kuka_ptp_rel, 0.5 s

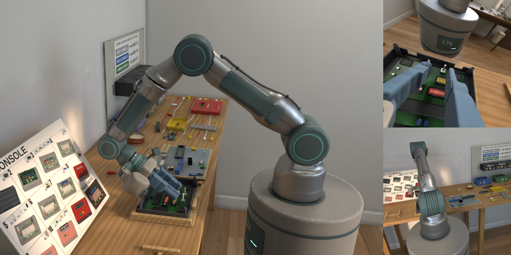R joints 16 50 97 4 87 1, 400 -88 43, -75 30 -59, 35 94 2, 35. Torso joints 130. Base. Camera 590 947 660, -21 -91 -35, -98 21 4

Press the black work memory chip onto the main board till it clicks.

PTP_REL {A1 0.17, A2 1.25, A3 -0.24, A4 -0.20, A5 -1.09, A6 0.06}
